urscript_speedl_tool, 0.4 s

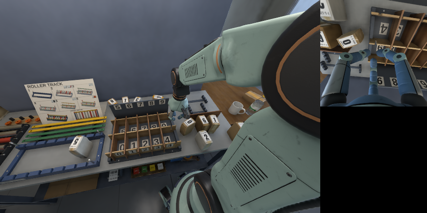R 86 469 355, 1 100 1, -97 1 23, 18, tips 0 -18 146, 14 9 146, -15 9 147. Base. Head -30 47. Camera 1528, 0 74 68, 100 0 0

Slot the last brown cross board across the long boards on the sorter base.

speedl(in_tool([-0.139, -0.157, -0.032, 0.02, 0.05, 0.74]), a=5)
rq_move(221)
set_thumb([0.000, 0.000, 0.000])
set_index([0.000, 0.000, 0.000])
set_middle([0.000, 0.000, 0.000])
set_base([0.000, 0.000, 0.000])
set_head([0.00, 0.00])
